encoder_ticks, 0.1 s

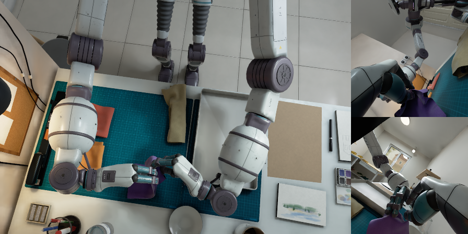R joints 71 12 -20 56 101 -89 -81, 821 -11 164, -7 66 -75, -9 74 67, 17, tips 21 39 153, 30 77 154, 6 77 154. L joints 77 19 -53 44 141 -94 -130, 779 7 116, -1 -87 -50, 57 40 -72, 0, tips 21 -46 154, 30 -65 156, 5 -61 154. Torso joints 466. Base. Camera 871 78 1038, -29 -3 -96, -14 99 1
2856,2185,1820,2686,3199,1041,1122,17,21,39,153,30,77,154,6,77,154,2928,2264,1448,2549,3656,982,573,0,21,-46,154,30,-65,156,5,-61,154,466,0,0,2048

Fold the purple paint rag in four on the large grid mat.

2856,2185,1821,2691,3199,1042,1127,21,21,37,153,30,79,154,6,80,154,2928,2264,1449,2549,3656,983,573,0,23,-69,147,29,-49,150,6,-57,152,466,0,0,2048
